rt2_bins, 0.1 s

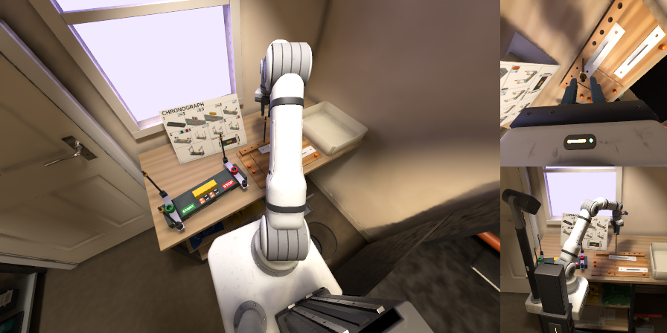R 639 -244 234, -4 -1 -100, -68 -73 3, 24. Base. Head -23 54. Camera -9 121 776, 54 -23 -81, -39 -92 0

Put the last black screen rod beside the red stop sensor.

0 128 128 123 128 128 128 199 128 128 128 128 128
